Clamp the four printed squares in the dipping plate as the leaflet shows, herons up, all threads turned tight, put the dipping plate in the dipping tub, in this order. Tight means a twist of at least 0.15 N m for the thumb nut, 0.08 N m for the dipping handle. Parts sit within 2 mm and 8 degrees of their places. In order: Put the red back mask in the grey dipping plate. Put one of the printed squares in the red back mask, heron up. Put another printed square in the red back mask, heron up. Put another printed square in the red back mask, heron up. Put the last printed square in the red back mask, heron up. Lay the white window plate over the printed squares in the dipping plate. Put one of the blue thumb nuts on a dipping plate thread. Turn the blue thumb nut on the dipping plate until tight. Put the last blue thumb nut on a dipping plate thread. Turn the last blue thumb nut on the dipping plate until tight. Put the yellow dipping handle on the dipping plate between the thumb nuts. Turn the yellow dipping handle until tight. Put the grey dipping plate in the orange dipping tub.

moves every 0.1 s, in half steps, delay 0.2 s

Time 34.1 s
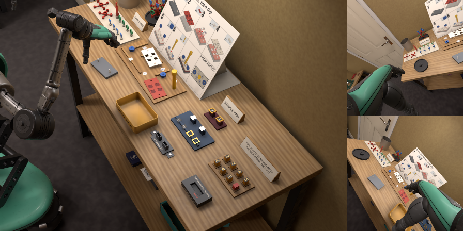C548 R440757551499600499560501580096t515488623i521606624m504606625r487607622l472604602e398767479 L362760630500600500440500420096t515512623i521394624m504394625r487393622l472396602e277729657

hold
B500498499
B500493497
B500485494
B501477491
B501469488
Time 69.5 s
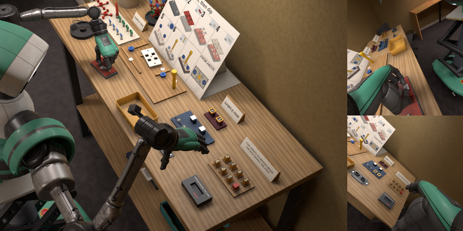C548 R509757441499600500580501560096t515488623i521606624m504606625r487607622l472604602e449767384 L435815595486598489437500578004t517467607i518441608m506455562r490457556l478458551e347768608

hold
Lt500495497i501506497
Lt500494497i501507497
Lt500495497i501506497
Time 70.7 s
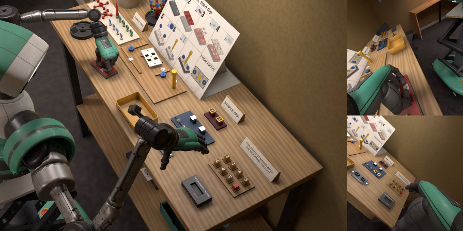C548 R509757441499600500580501560096t515488623i521606624m504606625r487607622l472604602e449767384 L435818595487599489438501578008t518470606i518438608m506455562r490457556l478458551e347769608

Lt500502501i500497501
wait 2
L500494500t499504500i499495500m500501504r500502504l500501503
L500482500m500501506
L507466501500494500500t499501500i499497500m500500506r500502507l501502506
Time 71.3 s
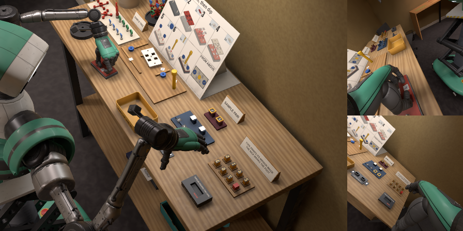C548 R509757441499600500580501560096t515488623i521606624m504606625r487607622l472604602e449767384 L435817595487599489438501578012t518472606i518435608m506455562r490457556l478458551e347769608

L521456501500484500500t500498500i500501500m500500506r500500504l500501503
L553464504500466500500i500502500m500500505r500500504l500500503
L582480505500450500500m500500504l500500502e537484498
L603494507500444500500r500500502
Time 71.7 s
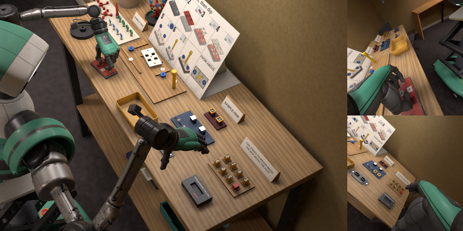C548 R509757441499600500580501560096t515488623i521606624m504606625r487607622l472604602e449767384 L437812596487598488434501575016t517474606i517431608m506456570r490459562l478460556e348767608

L610498508502442499500
L612502507502440499500r500501501l501500501
L612502507502440499500r500501501
L611502505502442499500e572480479
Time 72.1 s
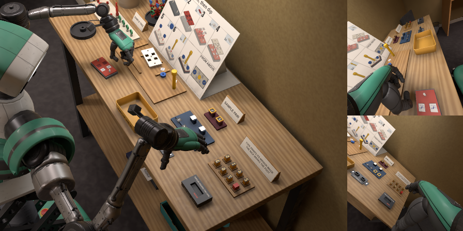C548 R509757441499600500580501560096t515488623i521606624m504606625r487607622l472604602e449767384 L456809597492598484411500546013t517473606i517433608m506456574r490459565l478460558e357765608

L611500505502442499500l500501501e576474473
L602500505502444499500
L588504505502450499500
L560512505503468496500
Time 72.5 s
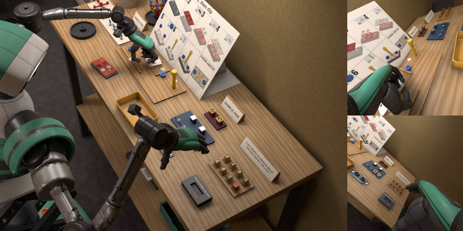C548 R509757441499600500580501560096t515488623i521606624m504606625r487607622l472604602e449767384 L479809598498598482400499507013t517473606i517433608m506456574r490460566l479461559e372762603

L530524503501484497500
L510522502502494499500
hold
hold
